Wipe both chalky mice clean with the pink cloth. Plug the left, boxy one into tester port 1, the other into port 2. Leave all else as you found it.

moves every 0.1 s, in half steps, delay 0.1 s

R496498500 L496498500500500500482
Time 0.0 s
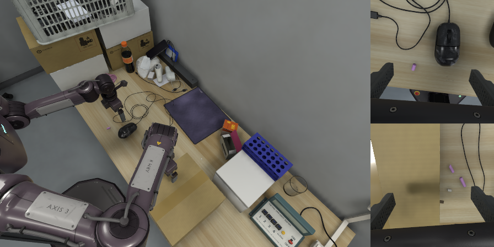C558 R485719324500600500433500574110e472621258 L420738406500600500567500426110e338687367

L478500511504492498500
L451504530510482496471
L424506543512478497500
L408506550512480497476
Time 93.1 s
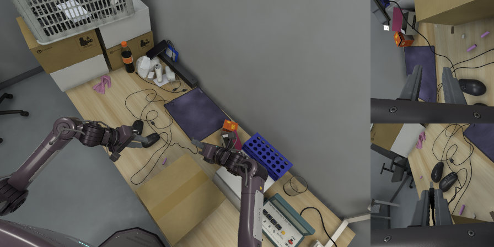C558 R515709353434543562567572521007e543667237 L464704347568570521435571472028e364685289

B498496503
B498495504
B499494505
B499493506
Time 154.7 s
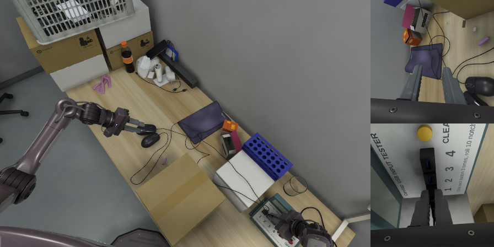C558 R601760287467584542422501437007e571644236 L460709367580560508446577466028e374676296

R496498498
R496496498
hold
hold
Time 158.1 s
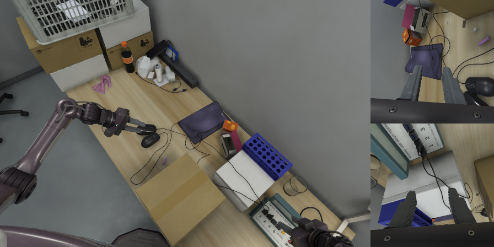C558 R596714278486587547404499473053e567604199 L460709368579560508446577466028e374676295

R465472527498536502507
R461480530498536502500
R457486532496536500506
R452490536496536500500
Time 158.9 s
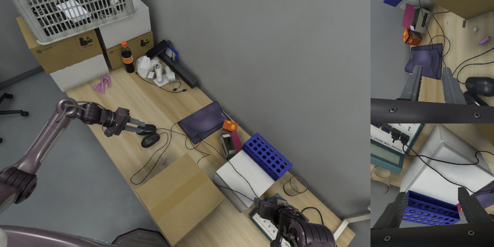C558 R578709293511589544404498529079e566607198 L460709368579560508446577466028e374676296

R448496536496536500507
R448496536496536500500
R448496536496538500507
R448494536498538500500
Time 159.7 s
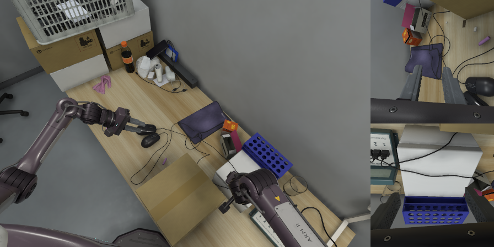C558 R560707306529591531426501568093e575619223 L460709368579560508446577466028e374676295

hold
hold
hold
B501501500
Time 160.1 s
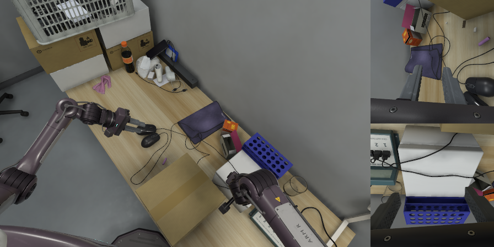C558 R561707306529591531426500568093e575619222 L460709367579560508446577466028e374676295

B505506499
B511513497
R494496502500500500500 B517520495
B523526494
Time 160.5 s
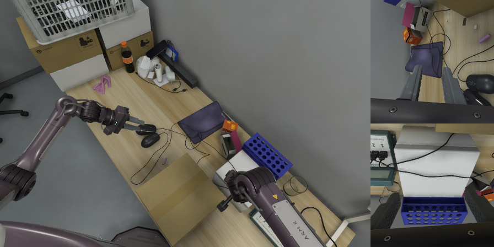C558 R558707309528591531427500568093e571619227 L458709372579560508445577466028e370676301

B528532493
B532537491
B536541490
B539545489
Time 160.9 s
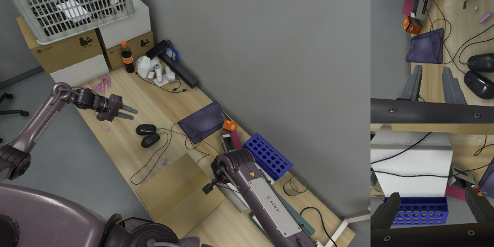C558 R546707323529591530429500570093e558619240 L447709388580560506445577468028e359676319

B542548489
B544550488
B545552488
B545552488
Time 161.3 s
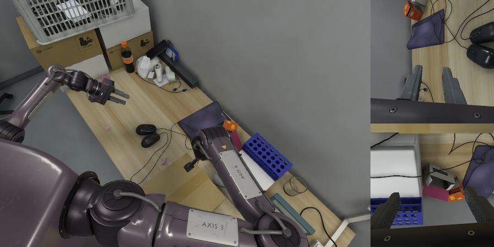C558 R533707340530591529431500572093e544619253 L437709408580560503444577469028e348676338

B545551488
B544550488
B542548488
B539545489
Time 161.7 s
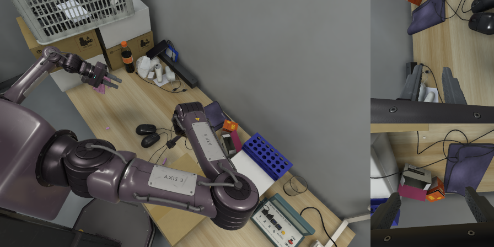C558 R517707362531591527434500575093e522619277 L423709434580560500442577472028e330676371

B536541491
B532537492
B527532492
B522526493
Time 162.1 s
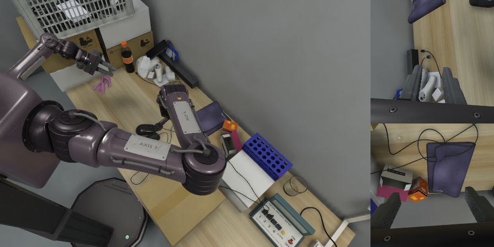C558 R507707376532591526436500577093e512619289 L416709450580560498442577473028e322676387

B517520495
B512513497
B506506499
hold
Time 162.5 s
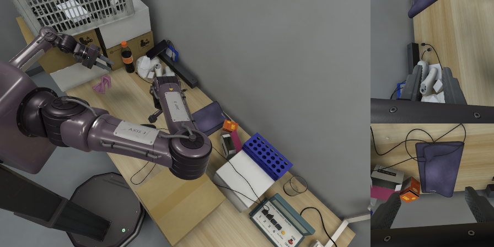C558 R502707383533591526437500578093e505619297 L412709458580560497441577474028e317676399

hold
R500500496
hold
hold
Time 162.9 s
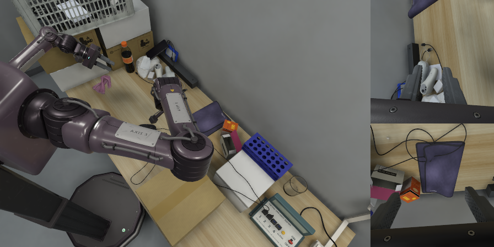C558 R503707382532591526437500578093e505619297 L413709457580560497441577474028e317676399

hold
hold
hold
hold
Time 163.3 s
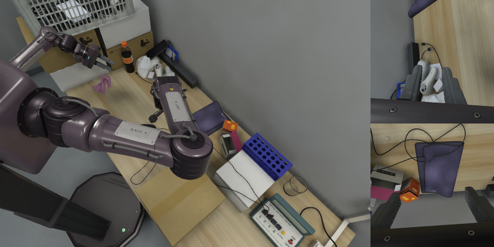C558 R503707383532591526437500578093e505619298 L412709458580560497441577474028e317676399

R496504496
R488536492
R481570485
R479586481
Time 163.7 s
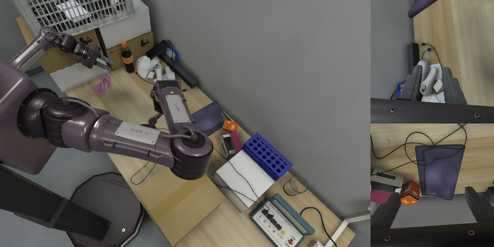C558 R501716381532591526437500578093e506620299 L412709458580560497441577474028e317676399

R477588481
R477588479
R477586481502500500497
R477586481
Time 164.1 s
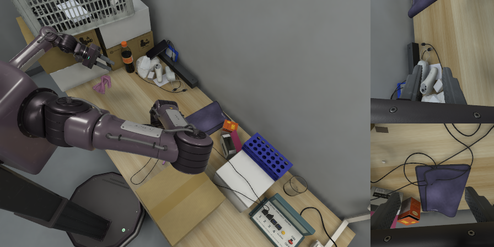C558 R497736377533591526437500578093e506626304 L413709458580560497441577474028e317676399

R477586481
R477586481
R481580481e494544538
R487548487
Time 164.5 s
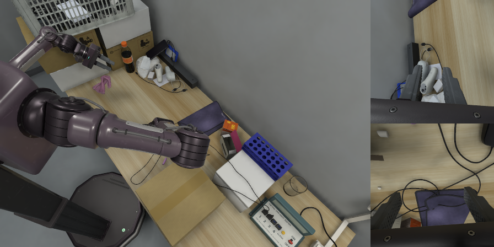C558 R493753374533591526437500578090e506633309 L412709458580560497441577474028e317676399

R494512498
hold
R498498498
hold
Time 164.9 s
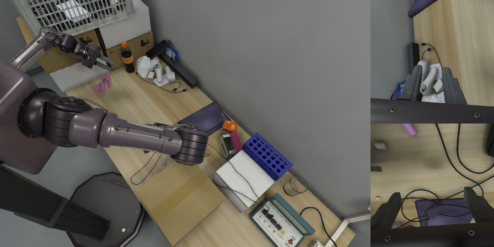C558 R492757373532591527437500578090e505636312 L412709458580560497441577474028e317676399

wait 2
L498502498
Re500506498 L498508498e504508504
R498496498e502510494 L496516498e504516504
Re502512490 L496522498e502522504
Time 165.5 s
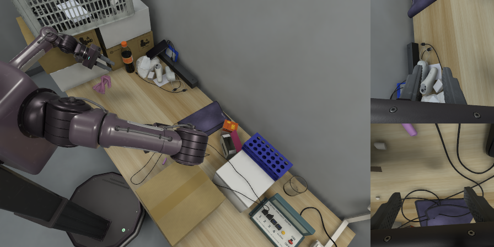C558 R492757373532591527437500578090e506637311 L413711458580560497441577474028e317678399

Re502514490 L498526498e502526504
R498496500500500498500e502518488 L498530500e504532504
Re501520486 L498534500e504534504
R498498498e501520486 L496536498e504536502
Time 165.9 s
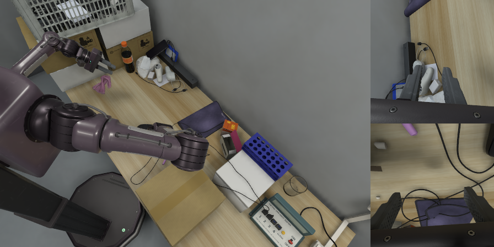C558 R492757373533591527437500578090e506639308 L413716458580560497441577474028e317683399

Re501520486 L496538498e502538502
Re501522486 L498538498e502540504
Re501524486 L498536498e502538504
Re498522488 L498534498e504534502
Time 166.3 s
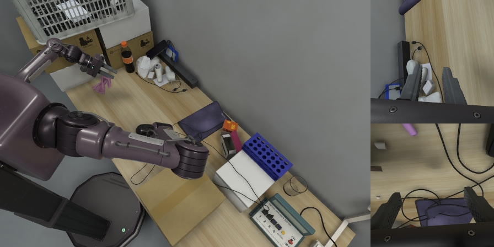C558 R492757373533591527437500578090e506645303 L413726458580560497441577474028e317694399

Re498520492 L496530498e504530502
R498500500e500518494 L496524498e502524504
Re500516496 L498518500e502518504
R498500498 L498512500e504512504
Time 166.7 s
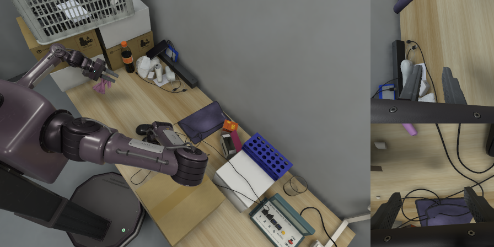C558 R492757373533591527437500578090e506648301 L412733458580560497441577474028e317700399

L498506498
hold
hold
hold
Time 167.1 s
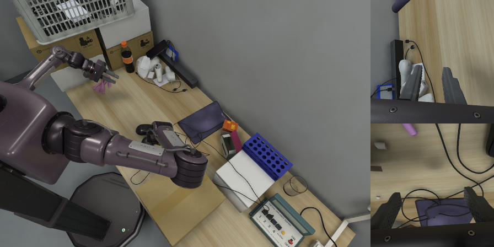C558 R492757373533591527437500578090e506649301 L412734458580560497441577474028e317701399

R522494537502504496500
R547488574504506494500
R554486588506506494500
R554486586506506492497
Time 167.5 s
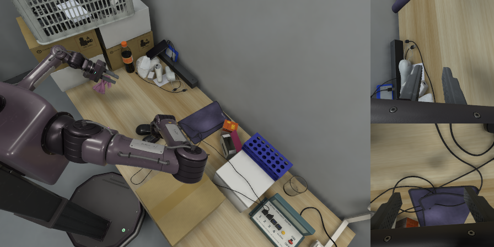C558 R499755383536589528439500579090e506651305 L412734458580560497441577474028e317701399

R557486584504506492500
R557490584504506494500
R557494584504504494500e497520562
R559500583504504494500e495518562
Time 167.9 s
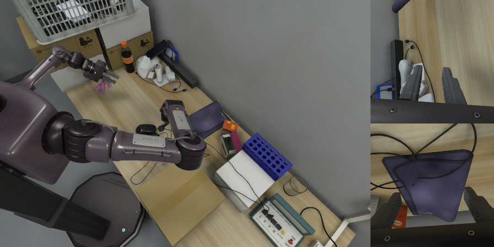C558 R513754405542586529443500582087e506657320 L412734458580560497441577474028e317701399

R563504581504502496488e491518562
R563510577502500498478
R563514575
R561514575500500500491
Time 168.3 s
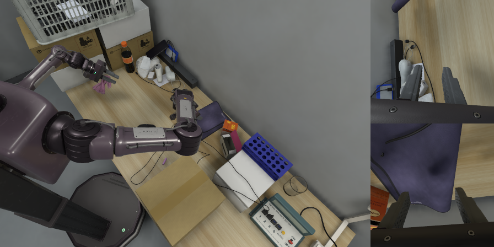C558 R526756420544585530444500583065e505660330 L413734458580560497441577474028e317701399

R561516575
R559514569
R534506541
R510500510
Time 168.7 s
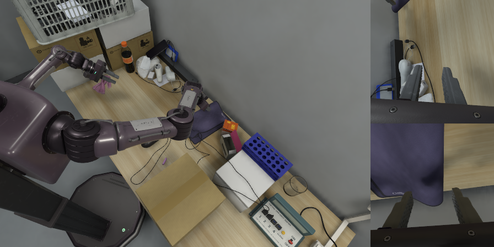C558 R539759436543585529444500583056e498666346 L412734458580560497441577474028e317701399

R498496496502500498500
R498496494
hold
hold
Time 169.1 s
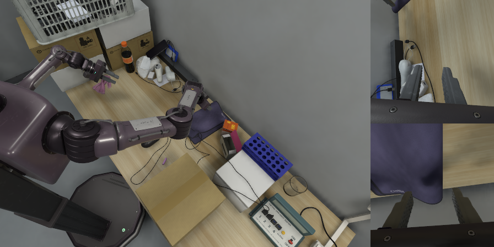C558 R540759436544585530444500583056e498666348 L412734458580560497441577474028e317701399

hold
R496498500
R496498500
hold
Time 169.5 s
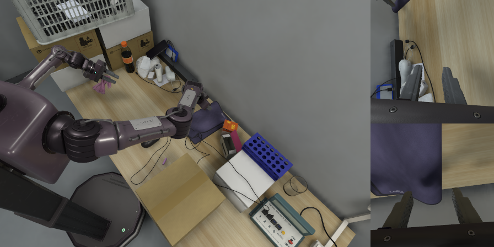C558 R540759437544585530444500583056e497667348 L412734458580560497441577474028e317701399

R498498498
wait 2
R500512502
R502528504
R502536504e475518535
